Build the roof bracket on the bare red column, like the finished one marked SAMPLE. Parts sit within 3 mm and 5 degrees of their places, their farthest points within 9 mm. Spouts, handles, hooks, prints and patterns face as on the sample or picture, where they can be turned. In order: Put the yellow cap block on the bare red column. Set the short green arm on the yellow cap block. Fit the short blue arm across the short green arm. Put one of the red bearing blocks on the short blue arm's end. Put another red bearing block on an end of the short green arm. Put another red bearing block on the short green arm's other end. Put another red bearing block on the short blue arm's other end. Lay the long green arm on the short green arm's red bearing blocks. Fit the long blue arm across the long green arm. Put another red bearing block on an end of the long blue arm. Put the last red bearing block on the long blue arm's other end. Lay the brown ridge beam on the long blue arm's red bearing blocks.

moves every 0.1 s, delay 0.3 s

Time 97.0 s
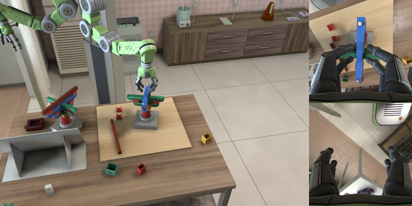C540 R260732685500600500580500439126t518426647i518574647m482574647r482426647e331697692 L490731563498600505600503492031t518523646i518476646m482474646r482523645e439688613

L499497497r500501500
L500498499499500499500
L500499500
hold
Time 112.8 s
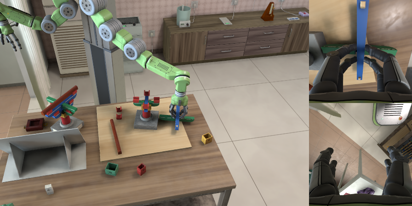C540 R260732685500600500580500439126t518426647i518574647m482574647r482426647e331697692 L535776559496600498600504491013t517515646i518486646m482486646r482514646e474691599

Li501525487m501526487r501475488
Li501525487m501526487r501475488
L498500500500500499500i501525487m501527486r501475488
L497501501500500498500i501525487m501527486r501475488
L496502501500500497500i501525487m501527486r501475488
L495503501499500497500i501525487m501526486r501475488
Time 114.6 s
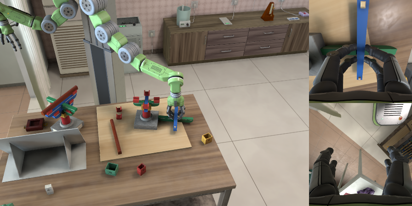C540 R260732685500600500580500439126t518426647i518574647m482574647r482426647e331697692 L532778559505600497599495491013t518515646i518486646m482486646r482515646e465699602

L499501501499500503500i501525487m501526486r501474487
L501502501499499504500
L501504501500499503500
L500507501500500502500
L500508501
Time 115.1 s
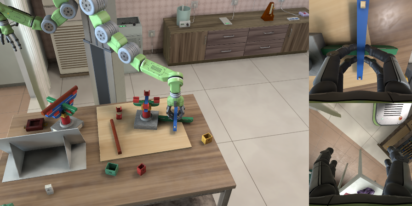C540 R260732685500600500580500439126t518426647i518574647m482574647r482426647e331697692 L531779559504600497600496491013t518515646i518486646m482486646r482515646e466698602

L500508501
L499508501
L499509501
L499509501t501481491i501527486m501528485r501473486
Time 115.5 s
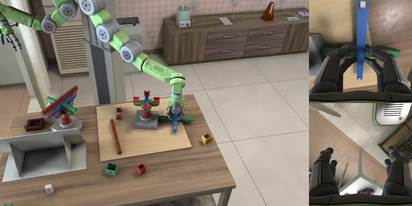C540 R260732685500600500580500439126t518426647i518574647m482574647r482426647e331697692 L532781560500600497600499492013t518515646i518486646m482486646r482515646e469696601

L499508501i501527486m501529485r501472486
L499504501t500480491i501528486m501530485
L499501501m501530485
L499500501i501528485r501471485
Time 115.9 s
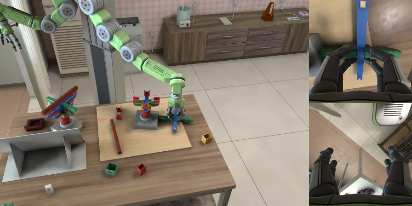C540 R259732685500600500580500439126t518426647i518574647m482574647r482426647e331697692 L532782560501600496600499492013t518515646i518486645m482486646r482514646e470696601

hold
Lt500481491i501528486m501529485r501472486
hold
L500499501
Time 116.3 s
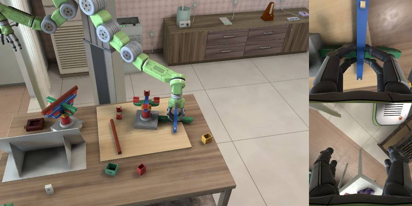C540 R260732685500600500580500439126t518426647i518574647m482574647r482426647e331697692 L532781559500600497600499492013t518515646i518486645m482486646r482514646e469697601

L502496501
L505490500
L509481499
L511475500
L512468500i501527486r501472486
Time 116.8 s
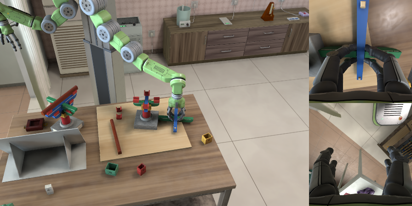C540 R260732685500600500580500439126t518426647i518574647m482574647r482426647e331697692 L532781560500600497600500492013t518515646i518486646m482486646r482514646e469696601

L511463499
L507460499501500499500
L503459500
L501458501
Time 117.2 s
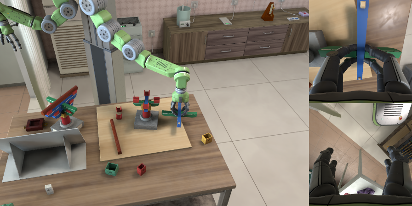C540 R260732685500600500580500439126t518426647i518574647m482574647r482426647e331697692 L537769559500600497600499492013t518515646i518486646m482486646r482514646e472693601

L501458501
L501459501
Re500501500 L499459500500500501500e502480499
L491464500
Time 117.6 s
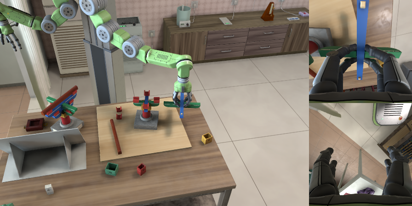C540 R260732685500600500580500439126t518426647i518574647m482574647r482426647e331697692 L539751559502600497600498492013t518515646i518486646m482486646r482514646e472688601

L482470500
L470483500500499500500
L462494500500498500500
L458500501500498501500
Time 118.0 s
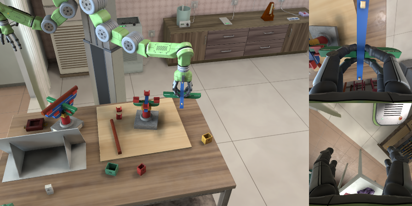C540 R260732685500600500580500439126t518426647i518574647m482574647r482426647e331697692 L537735559501600497600499492013t518515646i518486646m482486646r482514646e472682601

L458500500500498501500
L459500500
L459500500500499501500
L458501500500498501500
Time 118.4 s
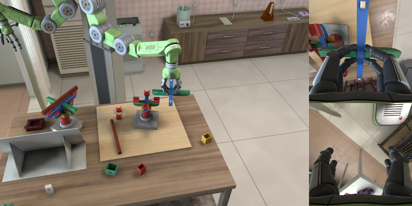C540 R260732685500600500580500439126t518426647i518574647m482574647r482426647e331697692 L523732558502600496600498494013t518515646i518486646m482486646r482514646e461686604

L459501500
L461501500501498501500
L465502500
L476506501500499501500
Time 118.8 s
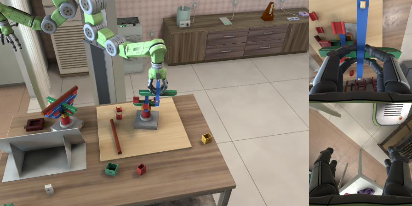C540 R260732685500600500580500439126t518426647i518574647m482574647r482426647e331697692 L503732558502600496600498497013t518515646i518486646m482486646r482514646e448691608

L488508501
L496506501
hold
hold
